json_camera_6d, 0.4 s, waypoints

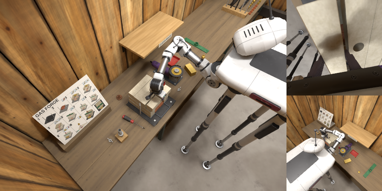R 118 8 1248, 18 34 92, -77 -54 35, 56. Base. Camera 1252, -1 -53 -85
{"arm": {"position": [0.118, 0.008, 1.248], "rotation": [-0.616, 0.771, -0.162, -0.767, -0.540, 0.347], "gripper": 0.056}, "base": [0.000, 0.000, 0.000]}

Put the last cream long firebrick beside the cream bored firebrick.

{"arm": {"position": [0.120, 0.015, 1.257], "rotation": [-0.615, 0.771, -0.166, -0.766, -0.534, 0.358], "gripper": 0.043}, "base": [0.000, 0.000, -0.001]}
